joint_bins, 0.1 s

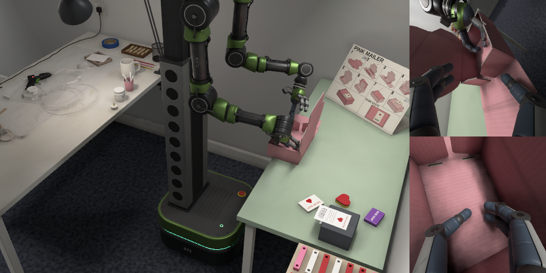R joints -10 -4 90 40 -100 13, 431 -25 823, 33 51 -79, 93 -31 20, 22, tips 0 -20 145, 12 19 147, -12 19 146. L joints 23 -11 96 32 -100 -78, 400 150 877, 33 -89 -32, -44 16 -88, 86, tips 0 52 145, 12 -51 147, -12 -51 146. Torso joints 714. Base. Camera 803 -1580 2052, -37 71 -60, 89 46 0

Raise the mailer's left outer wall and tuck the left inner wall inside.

128 128 128 128 128 128 65 128 128 128 128 128 128 128 128 128 144 123 119 136 127 132 174 128 128 128 128 128 128 128 128 128 128 128 128 128
